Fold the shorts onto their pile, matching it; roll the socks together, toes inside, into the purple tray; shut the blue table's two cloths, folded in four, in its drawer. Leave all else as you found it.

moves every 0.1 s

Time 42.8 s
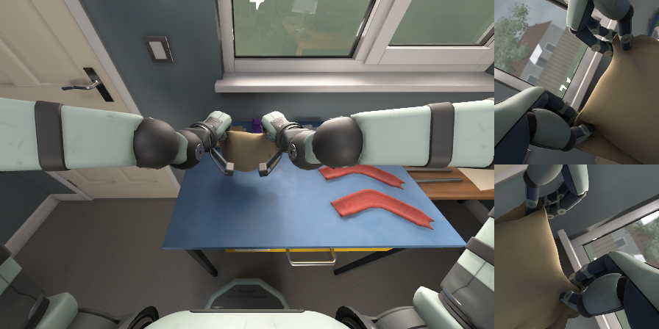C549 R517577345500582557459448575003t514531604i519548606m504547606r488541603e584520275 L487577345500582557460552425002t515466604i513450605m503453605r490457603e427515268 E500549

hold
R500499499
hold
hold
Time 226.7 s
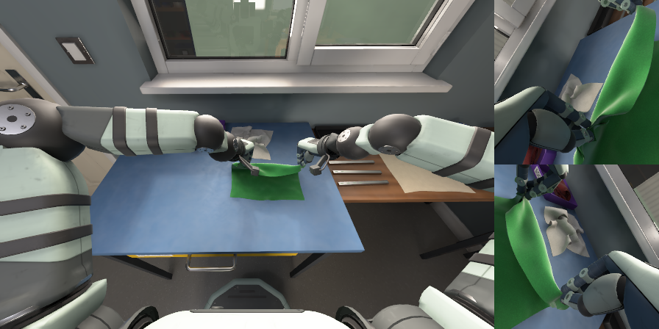C549 R547602341500599511456491589000t512532604i519539605m504538606r489538602e612546273 L502607344500599511457510410000t511471605i518458605m503457606r490462602e432537295 E500549

R500505483497500500500 L499502488497500500500
R499507483496500500500 L500503487497500500500
R499508484496500500500 L500504488497500500500
R499508484497500500500 L499505488497500500500
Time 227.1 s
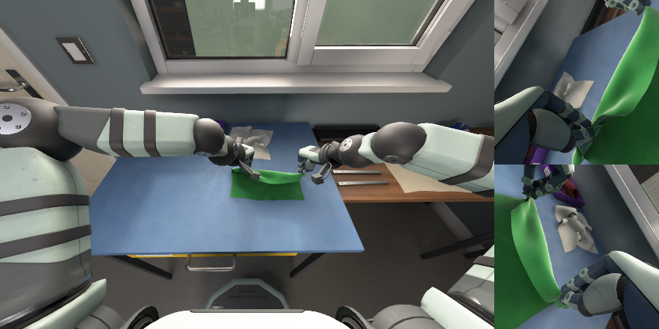C549 R547605334500600505456495589000t512532604i519539605m504538606r489538602e613546272 L503609339500600506457506410000t511471605i518458605m503457606r490462602e431537294 E500549

R499509484497500500500e504507499 L499505489497500500500
R499510485497500500500 L499505489497500500500
R499510486497500499500 L499506489497500500500
R500509488498500499500 L499505491497500500500
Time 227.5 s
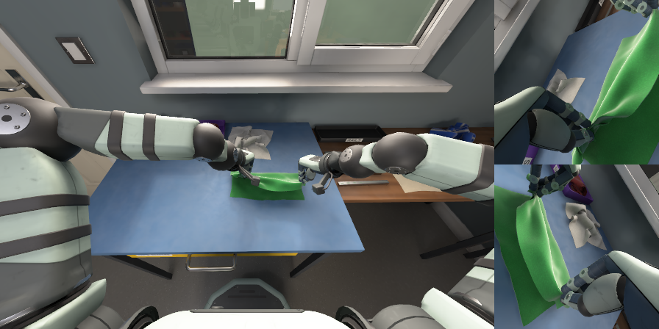C549 R547609328500600501456499590000t512532604i519539605m504538606r489538602e614548271 L502611335500600502457502410000t511471605i518458605m503457606r490462602e431537294 E500549

R499506491498500500500 L499504493
R499503494
hold
hold
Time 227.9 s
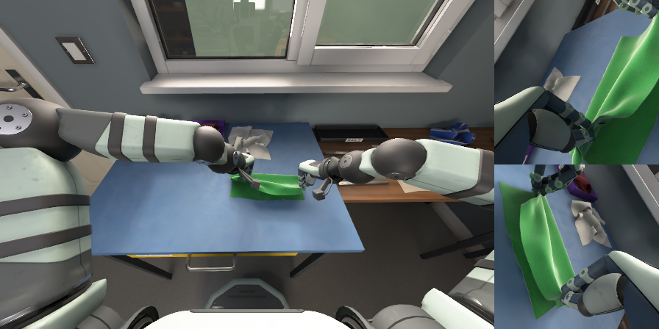C549 R547611326500600500456501590000t512532604i519539605m504538606r489538602e615549270 L503612333500600500457500410000t511471605i518458605m503457606r490462602e431537294 E500549

hold
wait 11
R499503500 L499503499
R499507500 L499506500
R499511501501500500500 L500511500
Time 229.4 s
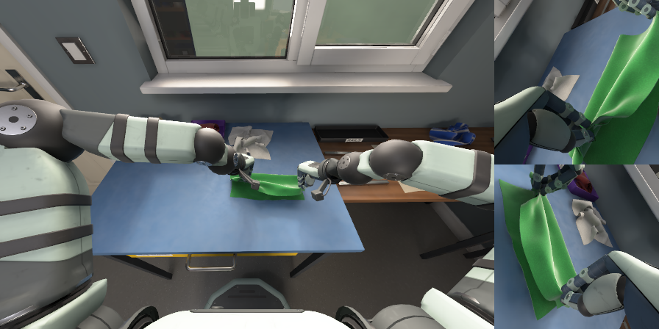C549 R547613326500600500456500590000t512532604i519539605m504538606r489538602e615549271 L503614333500600500457500410000t511471605i518458605m503457606r490462602e431538295 E500549

R500513501 L500513501
R500514502 L499514502
R499514502 L499514503
R499514503501500500500 L499515503
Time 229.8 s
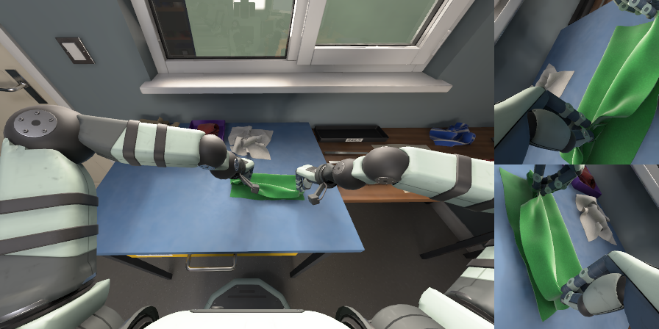C549 R547619328500600500456500590000t512532604i519539605m504538606r489538602e615552273 L503620335500600500457500410000t511471605i518458605m503457606r490462602e432541297 E500549

R499513502502500500500 L499514503501500500500e500513507
R500511502 L499511503
R499507501 L499508502501500500500
R500504501
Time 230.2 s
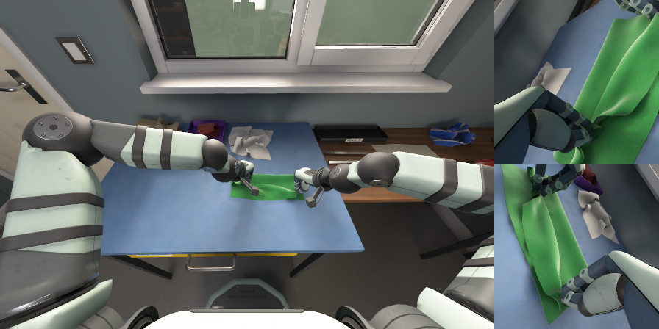C549 R547623329500600502456498590000t512532604i519539605m504538606r489538602e615554274 L503624336500600502457502410000t511471605i518459605m503458606r490462602e432545299 E500549

hold
L498502499
R499499499 L498502499
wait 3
Rt502518492i498490495m500496496r500502500 Lt503479492i499510495m501506497r500497500
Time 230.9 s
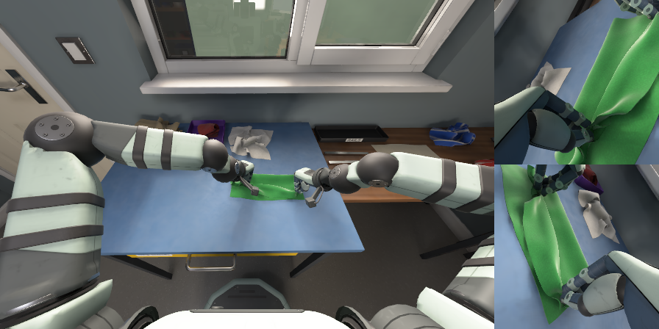C549 R547624329500600502456498590000t512532604i518539605m504538606r489538602e615554274 L503624336500600502457502410000t512471605i518459605m503457606r490462602e433545299 E500549

R499499498t501508496i499502500m500505499r499509501 L497502497t502494497i500496500m500493500r499488502
Rt501494500i500512501m500514500r499515501 L496502497t501514500i500477502m500477500r499472502
R500500498t501487501i502516501m500516501r500514500 L495501497t500523500i499472501m501473501r499473501
R500500498t501485501i501516500m501512499r500513500 L496499497t500526500i499480499m501480499r501483499
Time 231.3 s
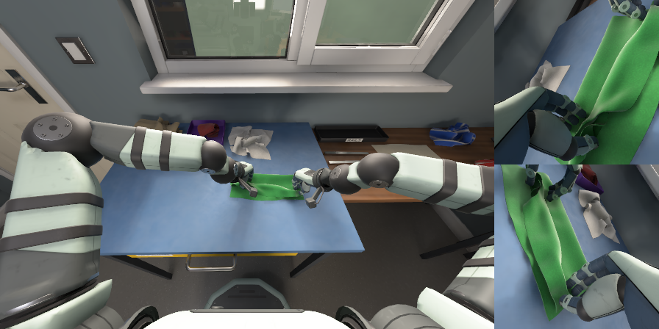C549 R547624329500600502456498590015t512525604i518553606m503552605r489553602e615554274 L502625336500600501457501410037t513485605i519436607m503434607r488435604e432545299 E500549

Ri500509500m500509500r501508499 L496499497t500515499i499488498m501490499r501493498
R499499498t500496500 L497499497t500505499i499495499r501494498
R499499498t501500500 L497499497
R500499498t500501500 L497499497t500499500
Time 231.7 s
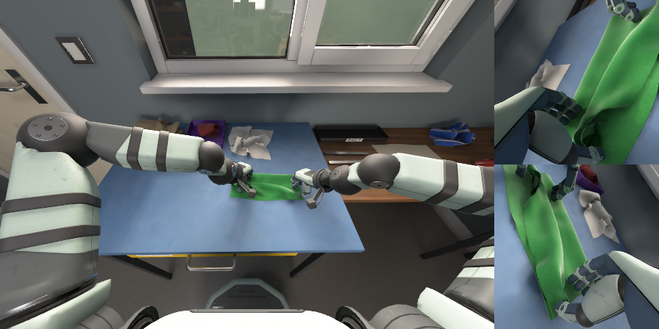C549 R547624328500600502456498590027t513519604i518559606m503559605r489559602e615554274 L501625335500600501457501410053t512494604i518429605m504428605r489428602e431545299 E500549

R500499498 L496499497r500499500
R500499497t500501500 L496500497
L497500497
R500501498 L497501497
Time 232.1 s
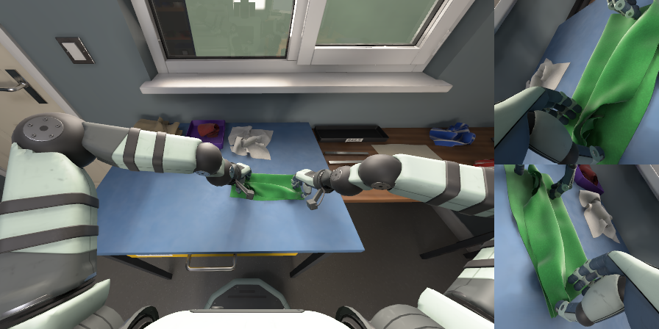C549 R548624328500600502456498590026t513520604i518559606m503559605r489559602e616554273 L499625334500600501456501410052t513493604i518429605m504428605r489428602e430545298 E500549

L497501498
R499501498 L497501498
R499501498 L496501497
R499501497 L496501497
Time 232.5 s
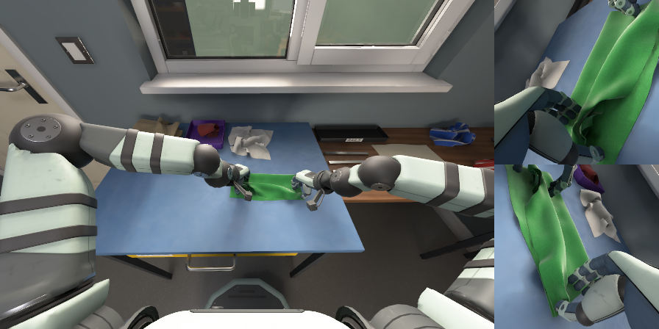C549 R548624327500600502456498590026t513520604i518559606m503559605r489559602e616555273 L498626333500600502457501410052t513493604i518429605m504428605r489428602e429545298 E500549

R500501498 L497501497
R500501498 L497501497
R500501498 L496501497
R500501498
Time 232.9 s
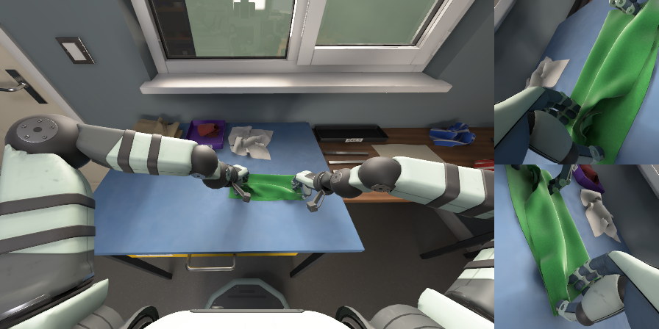C549 R548625327500600502456498590026t513521604i518559606m503559605r489559602e616555273 L497626333500600502456502410052t513493604i518429605m504428605r489428602e428545298 E500549

Lm499501500
Rm500499500
hold
Rt500499501 L498500499t500500501
R499499499 L498498499m500501500
R500494499 L498492499
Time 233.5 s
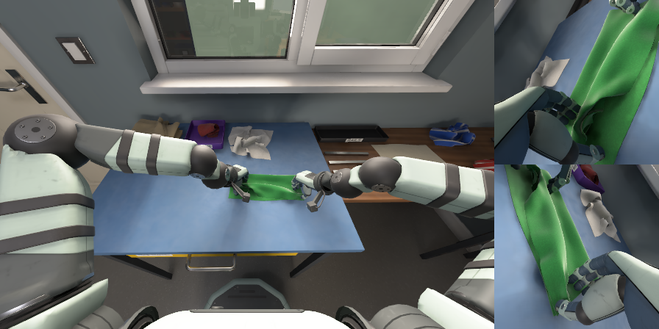C549 R548625327500600502456498590025t513521605i518559606m503559605r489559602e616555273 L497626332500600501456501410052t513493605i518429605m503428605r489428602e427545298 E500549

R500488499499499500500t500498500 L498486499499501500500
R501481499498497500500t500499500 L497481499499502500500
R504479498499495500500 L495480499499505500500t500500499
R508480498500492500500t500501500 L492482498500508500500
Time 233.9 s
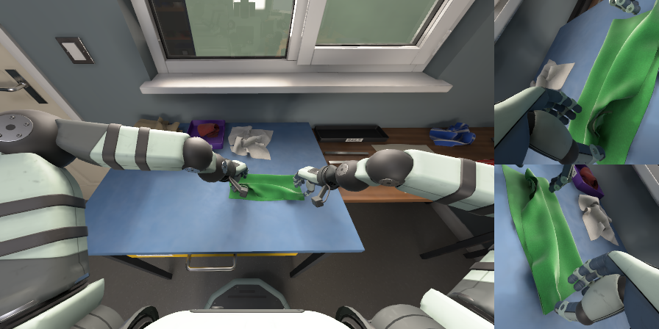C549 R548619326500600500453500588027t513519605i518559606m503558605r489559602e617553270 L496620332500600500455500411052t513493605i518429605m503429605r489428602e424541295 E500549

R514483497500489500500 L488485498500511500500
R520485495500488500500 L484488498500512500500
R522488495500489500500 L483491498500511499500
R520492495499491500500 L485495497500509499500
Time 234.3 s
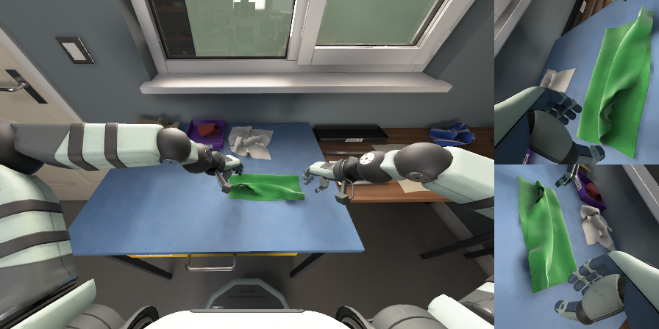C549 R556612325500600501439499579026t513520605i518559606m503558605r489559602e622556261 L490614332500600500440500420052t513493604i518429605m503429605r489428602e414542290 E500549

R514496496499494500500 L489498498500506500500
R507498498
hold
hold
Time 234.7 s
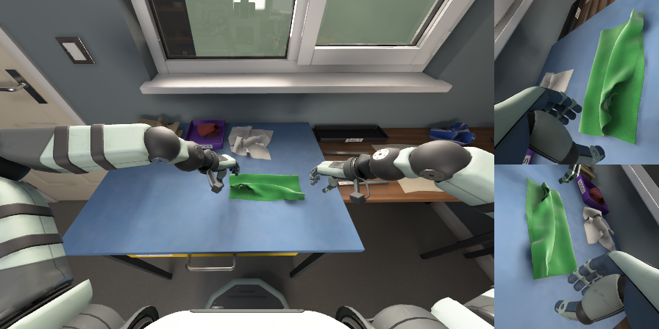C549 R560611324500600500435500576026t513520605i518559606m503558605r489559602e624558258 L488613332500600500436500423052t513493604i518429605m503429605r489428602e411543288 E500549

hold
R495500499501504499500 L500500497t500496500i500503500m500503500r500503500
R490501500501508499500 L500500496t500494500i500505500m500505500r500505500
R485503500500512500500 L501501495500501500500i500505500m500505500r500505500
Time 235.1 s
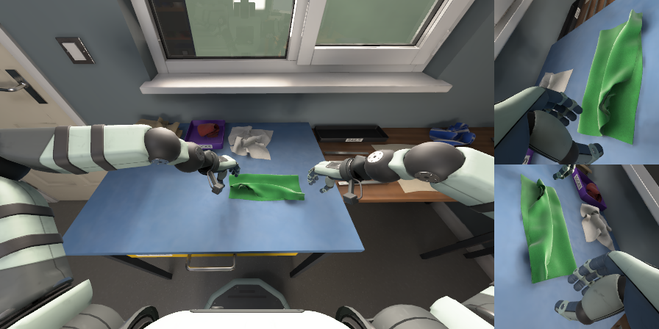C549 R558612325500600500441500581026t513520605i518559606m503558605r489559602e623557260 L488614331500600500436500423044t513489604i518432605m503432605r490431602e411543288 E500549

R483505501500515500500 L501503495t500499500i500501500m500501500r500505500
R483508501500516500500 L502505494500501500500t500494500i500503500m500502500r500503500
R485509500501517499500 L502505493500501500500t499500500i500502500r500501500
R487510500501517499500 L503506493500502500500t500497500i500502500
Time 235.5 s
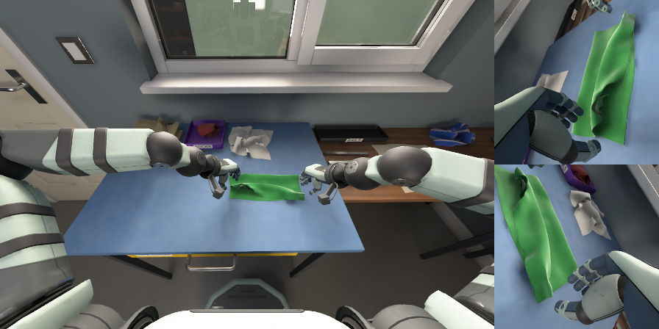C549 R552615325501600500461500592026t513520605i518559606m503558605r489559602e618551267 L489616329500600500435500424039t513486604i518435605m503434605r490435602e411543288 E500549

R489511500501516500500e482491523 L503506494t500501500m500501500e501507505
R491514500500512500500 L504508494
R493516499500508500500 L504509495
R496515499500505500500 L503509495
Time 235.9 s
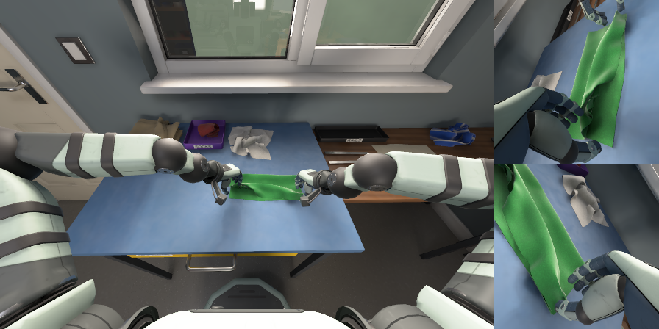C549 R548622325501600500476500597026t513520605i518559606m503558605r489559602e612548276 L491619327500600500434500425039t513486604i518435605m503435605r490434602e412545290 E500549

R498511499500504500500 L502506497
R499506499 L501503498
hold
L500500499
R499499499
hold
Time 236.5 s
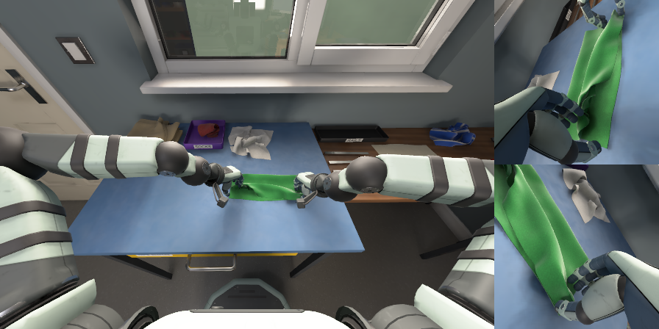C549 R548624326501600500479500598026t513520605i518559606m503558605r489559602e610549278 L491621326500600500434500425039t513486604i518435605m503435605r490434602e413546291 E500549

hold
hold
L500499499
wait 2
Rt500505500i500495500m500496500r500497500
Rt500507500i500494500m500495500r500496500
Ri500493500m500495500r500496500
Rt500506500i500493500m500495500r500496500
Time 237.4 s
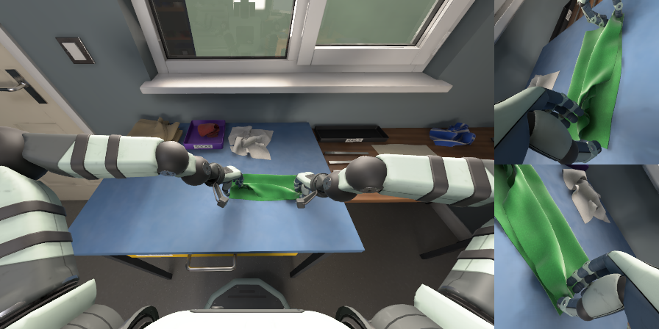C549 R548624326501600500479500598015t513526605i518553606m503554605r489555602e610549278 L491621326500600500434500425039t513486604i518435605m503435605r490434602e413546291 E500549

Rt500506500i500493500m500495500r500496500
Rt500506500i500493500m500495500r500496500 L500500499
Rt500506500i500493500m500495500r500496500
Rt500507500i500492499m500494500r500496500
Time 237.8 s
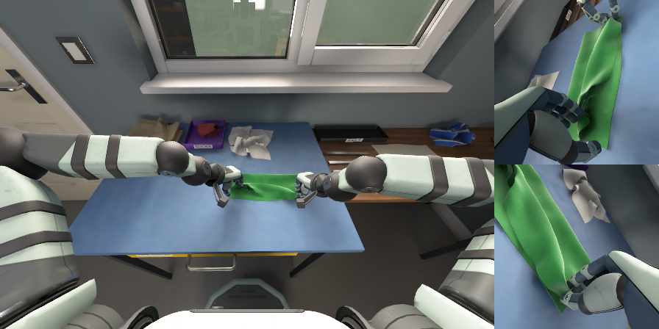C549 R548624326501600500479500598003t513532605i518546606m503548606r489551602e610549278 L491621326500600500434500425039t513486604i518435605m503435605r490434602e413546291 E500549

Rt500508499i500492498m500494500r500496500
Rm500493499r500496500
Rt500505498i499496499m500492499r500496500
Rt500510497i499494498m501496498r500494500
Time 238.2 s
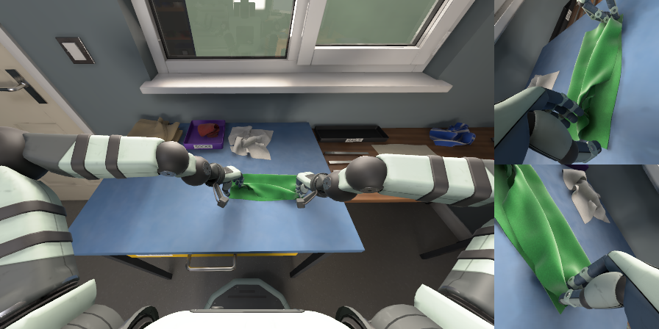C549 R548624326501600500479500598001t513531606i518544606m503544607r489546602e610549278 L491621326500600500434500425039t513486604i518435605m503435605r490434602e413546291 E500549

Rt501515496i499491497m501496497r500492500
Rt501520494i499489496m501496497r500494500
hold
hold
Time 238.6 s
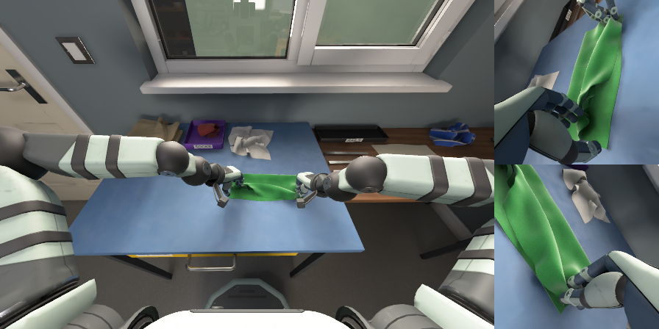C549 R548624326501600500479500598000t513532606i519545606m503545607r489538602e610549278 L491621326500600500434500425039t513486604i518435605m503435605r490434602e413546291 E500549

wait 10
R500496501
R500492504
R500488508
R499486511500500501500
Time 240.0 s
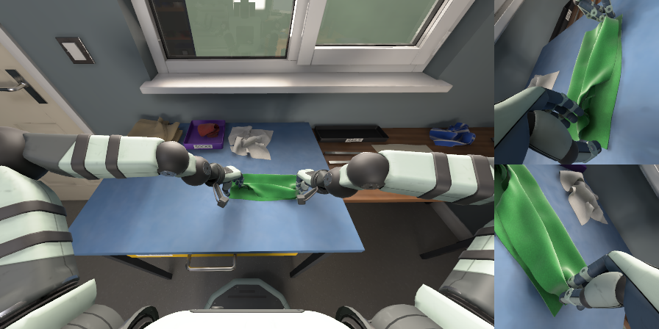C549 R548621327501600500479500598000t513532606i519545606m503545607r489538602e609547278 L491621326500600500434500425039t513486604i518435605m503435605r490434602e413546291 E500549

R499488514
R499490515
R499492517
R498493519
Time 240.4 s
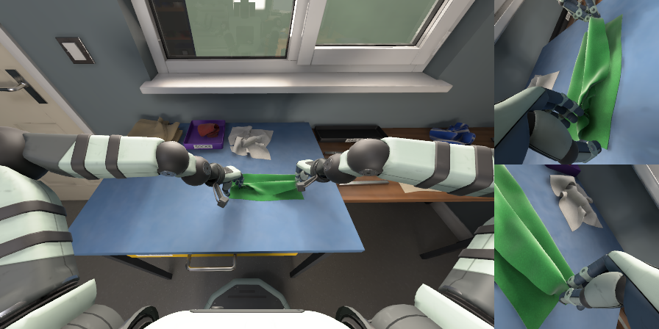C549 R548617334500600500479500598000t513532606i519545606m503545607r489538602e608546278 L491621326500600500434500425039t513486604i518435605m503435605r490434602e413546291 E500549

R498495519
R498496519
R499498519
R499499519e493505510
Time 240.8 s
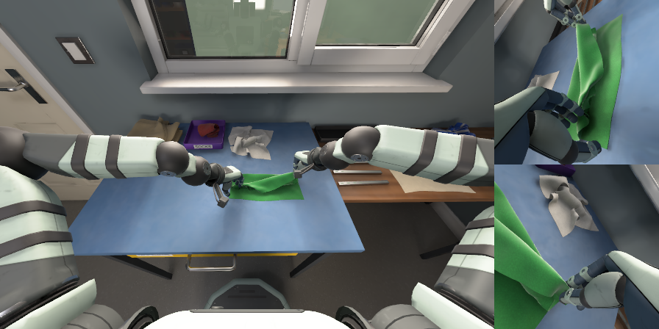C549 R547616342500600499479500598000t513532606i519545606m503545607r489538602e605545281 L491621326500600500434500425039t513486604i518435605m503435605r490434602e413546291 E500549

R499500519501500500500
R499502519
R499504518
R499505517
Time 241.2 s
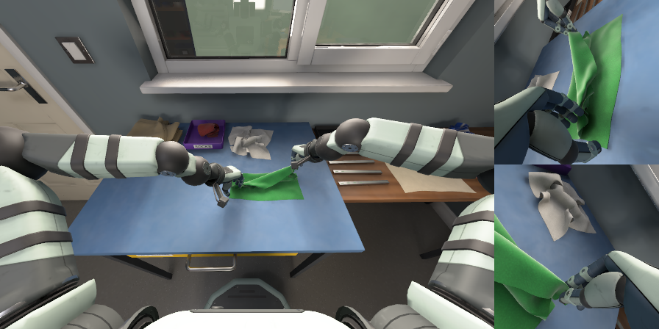C549 R547616351500600500479500598000t513532606i519545606m503545607r489538602e602547285 L491621326500600500434500425039t513486604i518435605m503435605r490434602e413546291 E500549

R499505514
R499504510
R499502505
hold
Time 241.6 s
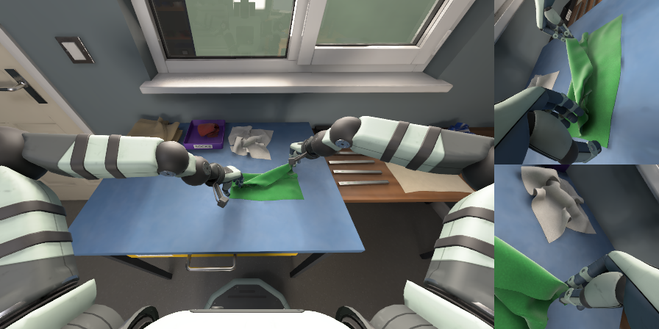C549 R546618356500600500479500598000t513532606i519545606m503545607r489538602e600548288 L491621326500600500434500425039t513486604i518435605m503435605r490434602e413546291 E500549

hold
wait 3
R501499499
hold
hold
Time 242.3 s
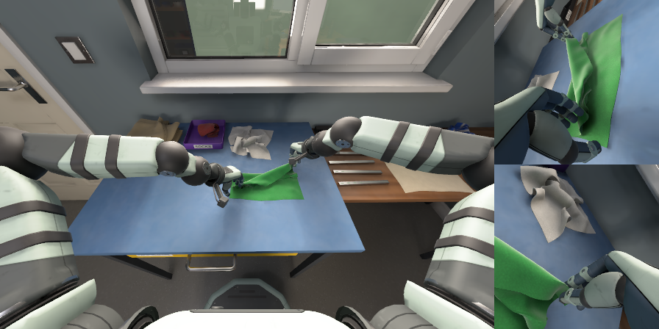C549 R546618356500600500479500598000t513532606i519545606m503545607r489538602e600548287 L491621326500600500434500425039t513486604i518435605m503435605r490434602e413546291 E500549

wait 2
R499499500500499500500t500516495i498491497m500496497r500502501
R500499501t500503498i499502500m500505499r499510501
R500500501500499500500t499488499i499513500m500512499r498523502
R500500501t500483499i499517500m500514499r500519500
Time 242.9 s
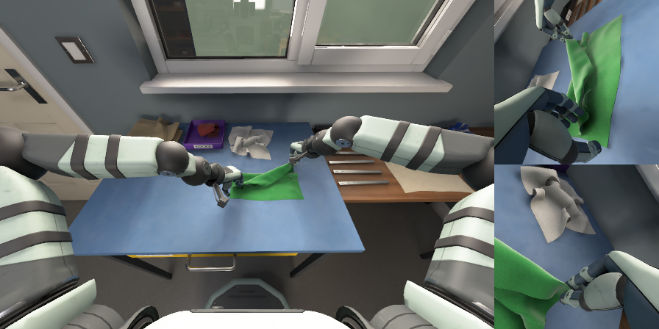C549 R546618356500600500478500598005t513531605i518548607m503550606r488548603e600548288 L491621326500600500434500425039t513486604i518435605m503435605r490434602e413546291 E500549

R500500501500499499500t500483499i499516499m500512499
Rt500491499i500509499m500508500r502507498
R500499500500499500500i500503499
R500499500500498500500m500502500
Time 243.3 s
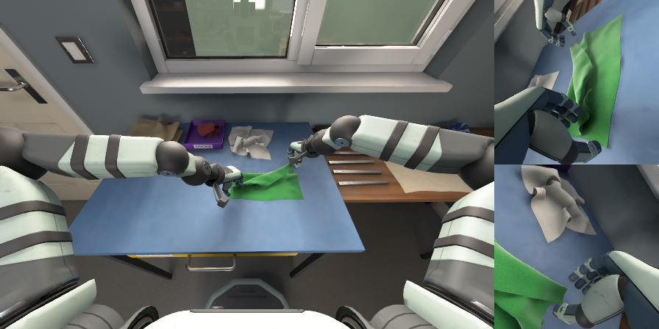C549 R547618357500600500477500597034t513516605i517563606m503563605r490562602e600548288 L491621326500600500434500425039t513486604i518435605m503435605r490434602e413546291 E500549

R500500501r500501500
R500500501500499500500
hold
hold
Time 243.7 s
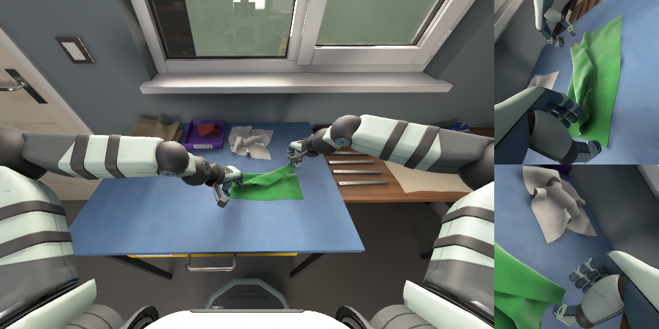C549 R547618358500600500475500597035t513515604i517563605m503563605r490563602e600549288 L491621326500600500434500425039t513486604i518435605m503435605r490434602e413546291 E500549

hold
R500495497500497500500 L500499499500502500500i500501500r500503500
R500491495500493500500 L500498499500504500500t500494500i500504500m500502500r500506500
R501486493500489500500 L500498498500507500500t500499500i500501500r500501500
R501484492500487500500 L501498498500509500500t500496500i500503500r500501500
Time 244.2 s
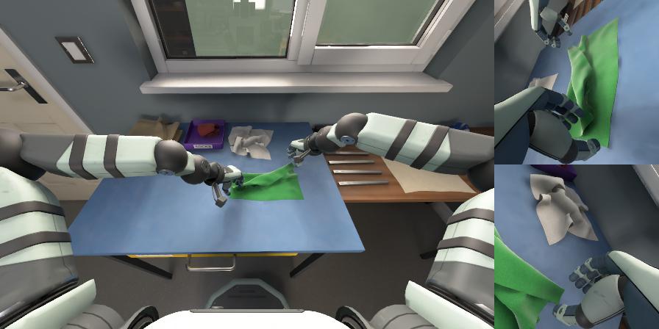C549 R547615356500600500466500594035t513515604i517563605m503563605r490563602e602548286 L492620326500600500430500429034t513484604i518438605m503437605r490438602e412546290 E500549

R500485491500485501500 L501498498500510500500t500501500i500499500r500498500
R500489490500485501500 L501499498500510500500
R500495489500485500500 L500499498500509500500
R500498488500485500500 L500499499500508500500
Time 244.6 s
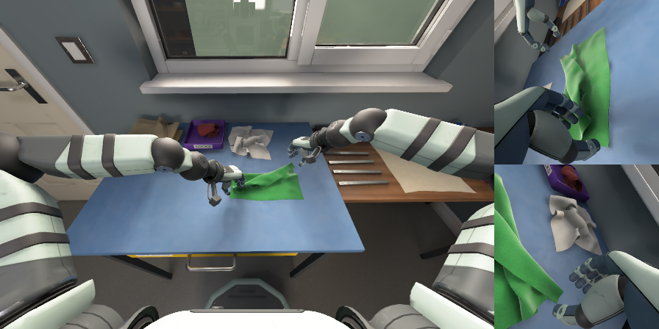C549 R547611353500600500449500586035t513515604i517563605m503563605r490563602e606547282 L492620326500600500421500438034t513484604i518437605m503437605r490437602e411547290 E500549

R499499487500485500500 L500499499500507500500
R499499486500485500500 L501499498500507500500
R499500485499485500500e507506496 L501499498500508499500
R499500485499485501500 L501499498500508499500
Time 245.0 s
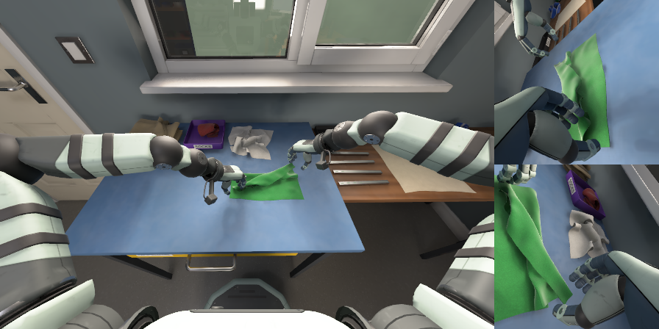C549 R547611347500600500430500571035t513515604i517563605m503563605r490563602e609549279 L492620325500600500414500448035t513484604i518437605m503437605r490436602e410548290 E500549

R499500485500485501500 L500499498500507500500
R499500484500485500500 L501499498501507500500
R499500483500484500500 L501499498500508500500
R498500484500485500500 L500500498500508500500
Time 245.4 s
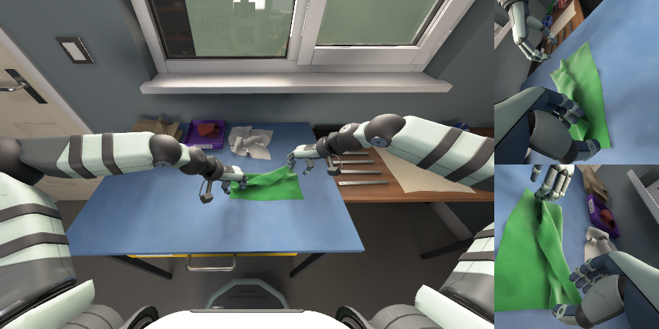C549 R547611341500600500416500554035t513515604i517563605m503563605r490563602e611550277 L493620325500600500409500458035t513484604i518437605m503437605r490436602e409549290 E500549

R498500484500485500500 L501500498500507500500
R498500483500485500500 L501499498500508500500
R499501483500485500500 L501499498500509500500
R498503484499485500500 L501500498500511500500
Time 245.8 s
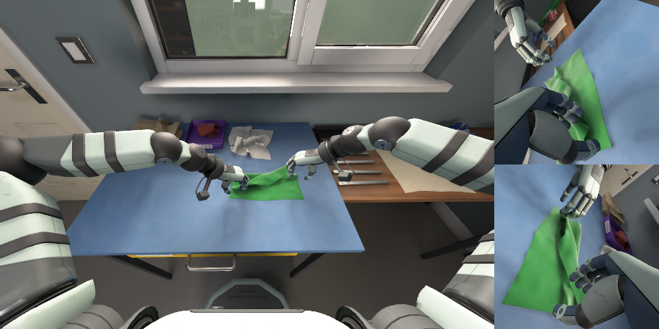C549 R546612334500600500406500534035t513515604i517563605m503563605r490563602e613550275 L493620325500600500405500469035t513484604i518437605m503437605r490436602e410549290 E500549

R497506484499485500500 L502500497500512500500
R497508484500485500500 L502500497500513500500
R497510483500485500500 L502500497500514500500e504504505
R496512483500485500500 L502500497501513500500
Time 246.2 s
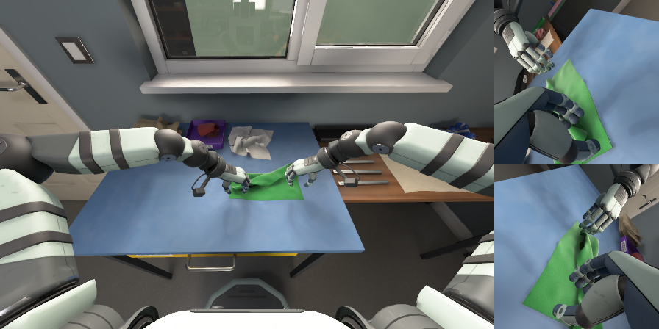C549 R545615328500600500401500513035t513515604i517563605m503563605r490563602e613551275 L494620324500600500401500488035t513484604i518437605m503437605r490436602e411550292 E500549

R496511486500488500500 L502500497500511500500
R497508490500491500500 L502499497500508500500
R499504494
hold
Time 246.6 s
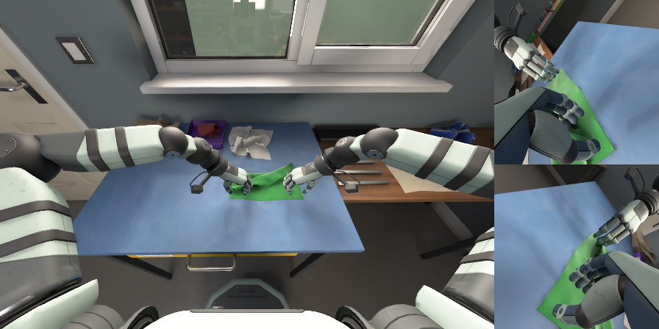C549 R544619324500600500400500500035t513515604i517563605m503563605r490563602e612551276 L495620323500600500400500499035t513484604i518437605m503437605r490436602e413550293 E500549

R500499498500500500500
R499499499
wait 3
R499500499
hold
hold
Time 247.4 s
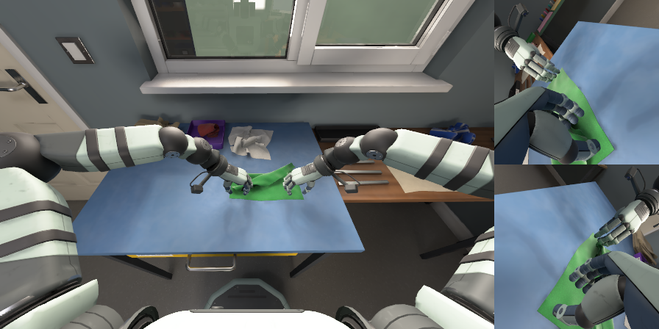C549 R544619324500600500400500500035t513515604i517563605m503563605r490563602e612551277 L495620323500600500400500499035t513484604i518437605m503437605r490436602e413550293 E500549

hold
R499504501 L500505500
R498509502 L501510501500501500500
R497511502e497508508 L502513502
R497510502 L502511502
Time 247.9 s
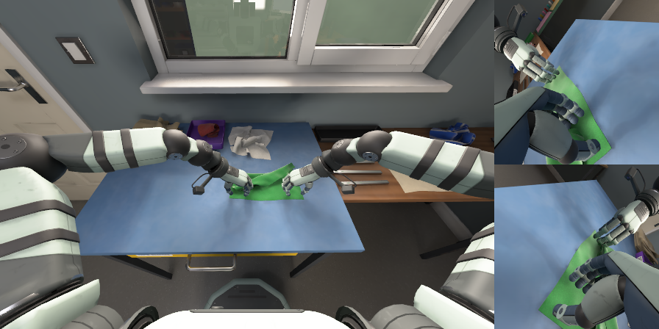C549 R543623325500600500400500500035t513515604i517563605m503563605r490563602e612553278 L496624324500600500400500500035t513484604i518437605m503437605r490436602e414551294 E500549

R498506501 L502507500
R499502500
hold
L499499499
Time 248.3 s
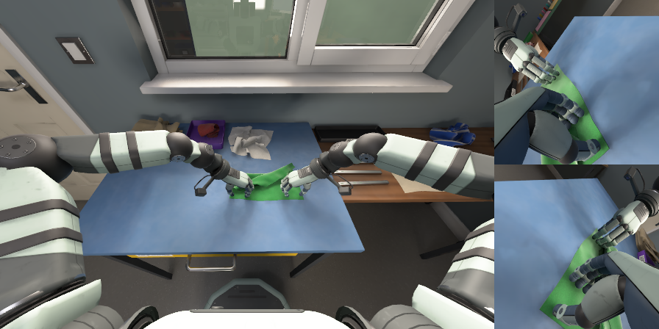C549 R543624325500600500400500500035t513515604i517563605m503563605r490563602e611554279 L496626324500600500400500500035t513484604i518437605m503437605r490436602e415552295 E500549

hold
R500501499 L499501500
R500502499 L499502499
R499503499 L500503499
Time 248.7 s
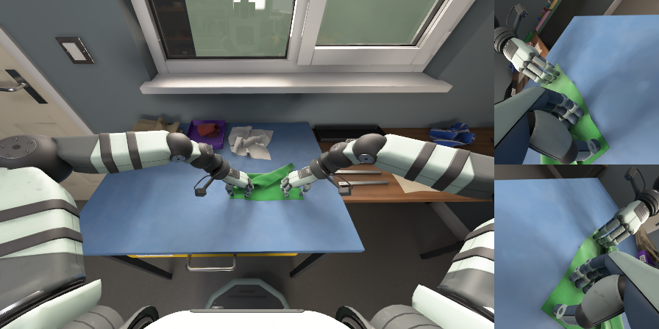C549 R543625325500600500400500500035t513515604i517563605m503563605r490563602e611554279 L496626324500600500400500500035t513484604i518437605m503437605r490437602e415552295 E500549

R499503499 L500504499
R500504499 L499504499500500500500
hold
Rt500501500i500502500 L499503499m500499500
R500504499
Ri501502500 L499504499
